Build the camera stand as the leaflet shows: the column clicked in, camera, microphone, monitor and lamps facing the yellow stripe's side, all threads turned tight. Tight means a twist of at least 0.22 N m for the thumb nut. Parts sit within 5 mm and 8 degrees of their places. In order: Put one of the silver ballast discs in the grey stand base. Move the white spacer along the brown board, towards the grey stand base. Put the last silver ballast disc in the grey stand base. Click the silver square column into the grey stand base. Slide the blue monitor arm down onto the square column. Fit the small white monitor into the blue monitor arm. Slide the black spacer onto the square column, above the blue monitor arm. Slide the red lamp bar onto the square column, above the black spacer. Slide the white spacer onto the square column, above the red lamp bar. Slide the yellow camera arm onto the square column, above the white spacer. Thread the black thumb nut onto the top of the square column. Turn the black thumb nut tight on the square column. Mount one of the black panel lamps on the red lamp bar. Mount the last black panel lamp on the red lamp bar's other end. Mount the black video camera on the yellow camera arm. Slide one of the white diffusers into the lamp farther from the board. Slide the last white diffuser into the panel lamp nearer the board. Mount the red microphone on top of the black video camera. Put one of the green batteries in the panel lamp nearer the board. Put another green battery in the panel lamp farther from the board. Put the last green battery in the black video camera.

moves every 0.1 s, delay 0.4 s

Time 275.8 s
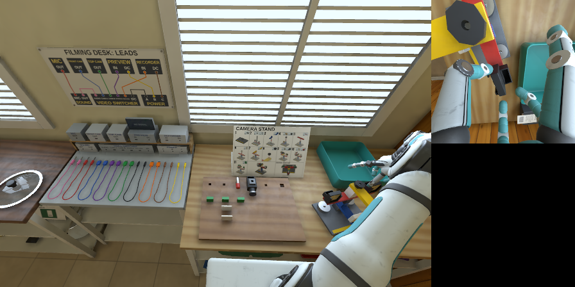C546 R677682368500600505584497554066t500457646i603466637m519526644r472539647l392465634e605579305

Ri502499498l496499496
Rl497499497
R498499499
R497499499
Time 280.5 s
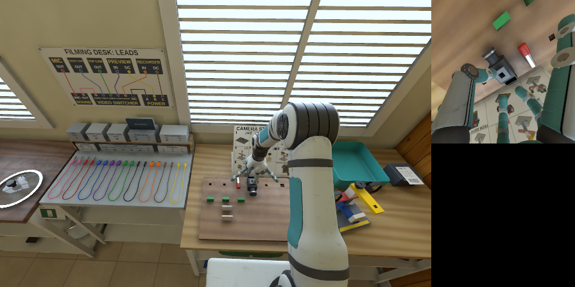C546 R548707391500600500502500600049t500467646i613463629m519526647r481526647l389464631e547566325

R501514499
R501519499
R501520499
R501517499
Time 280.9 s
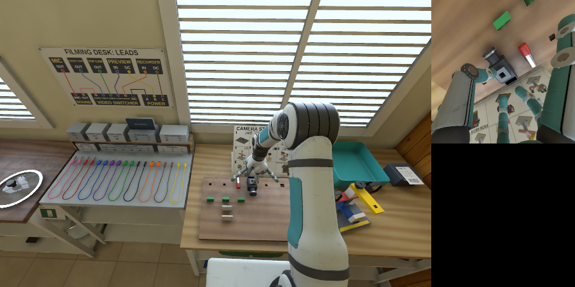C546 R548707391500600500502500600049t500467646i613463629m519526647r481526647l389464631e547566325

R500511500
R500505499
hold
hold
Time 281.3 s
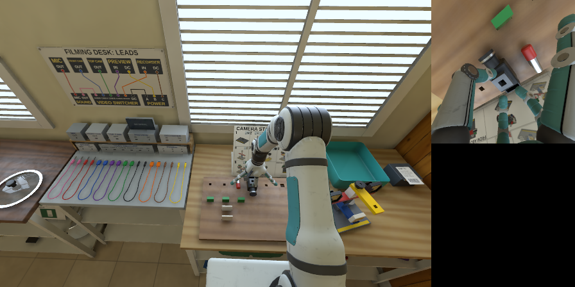C546 R548715391500600500502500600049t500467646i613463629m519526647r481526647l389464631e547571328

hold
Rt500503500m497497500r502497500l499499498
Rt500507500m495494500r504494500
Rt500510500m494492500r506491500
Rt500511500m497495500r506491500
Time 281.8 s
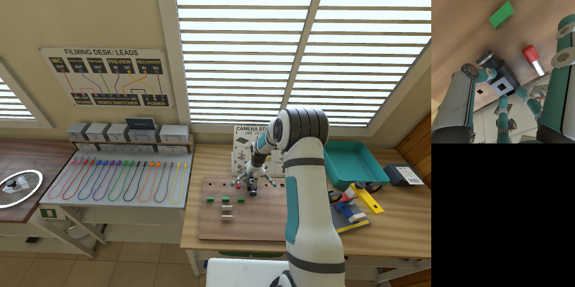C546 R548718391500600500502500600049t500467646i613463629m519526647r481526647l389464631e547574330

Rt500505500m497495500r503495500
R501500499t500506497i500500501m496495497r503495497
Rt500517490i497501503m490486491r509487491l498500499
Rt500527481i494502505m485479484r515479484l502501501
Rt500530479i494502505m484477483r515478483l504502504
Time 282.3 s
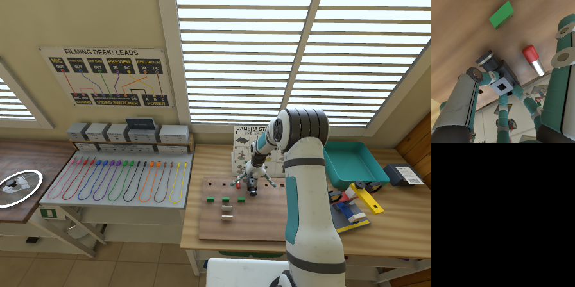C546 R548718391500600500502500600034t500475647i613463629m515520647r486520647l391465633e547573330

Ri494502505r515477484l506502505
R501493499t500529481i494502505m486477484r514477484l506502505
R501485499i494502505l506502505
R502475499i494502504l504501503
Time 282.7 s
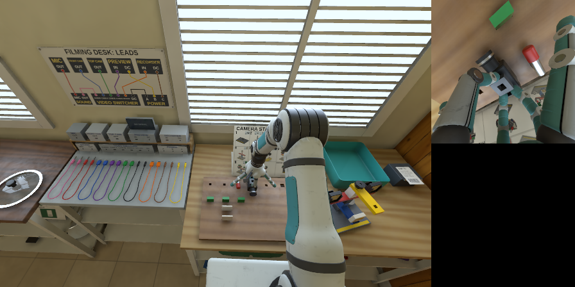C546 R548718391500600500502500600030t500476647i611464630m513519646r487519646l391465633e547574330

R503467498i494502504m487476484
R510461493500499500500i493502504r513476484
R520456486i493502504
R531455480500498500500i493502504
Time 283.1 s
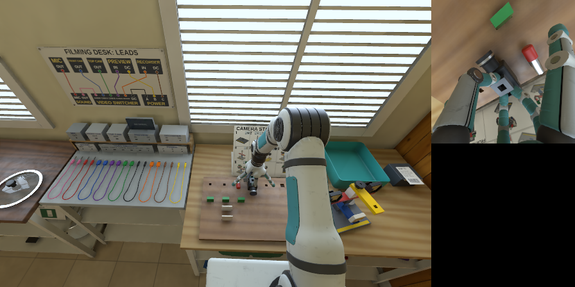C546 R548715391500600500502500600029t500477646i603466637m512519646r488519646l398467639e547572328

R539459475500497500500
R543466471500497500500i496502502
R546471469499497500500
R548474469499497500500
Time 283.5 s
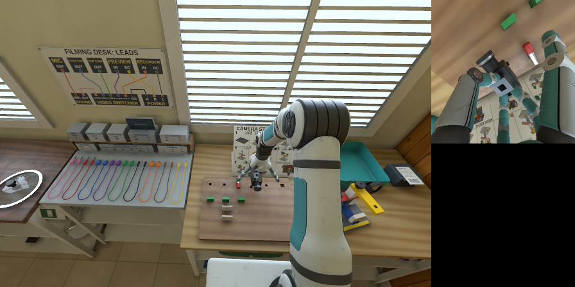C546 R552699388500600500501500600029t500477646i596469642m512519646r488519646l400468640e549561319

R549477468500497499500
R550480467500497499500
R550481467i499500500m488475484r512475484
R550481467499498500500
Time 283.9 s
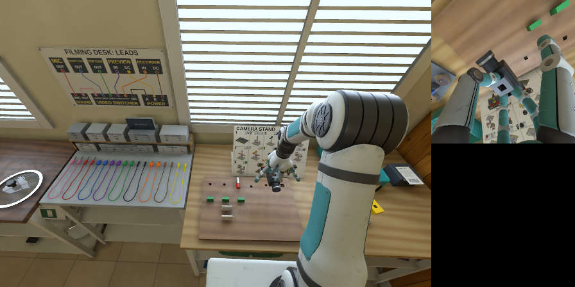C546 R570684377500600501497499600029t500477646i590471645m512519646r488519646l400468640e556549306

R550481467
R550481467500499499500
R551481468500498499500
R552482470
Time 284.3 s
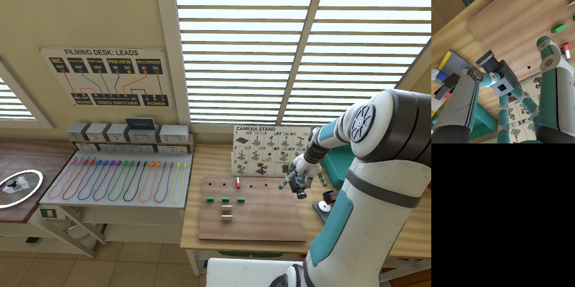C546 R592675363500600501493499600029t500477646i589471645m512519646r488519646l400468640e562543293

R553482472499498499500
R554481476499497499500r511475484
R556481481500496499500
R556483487500495499500
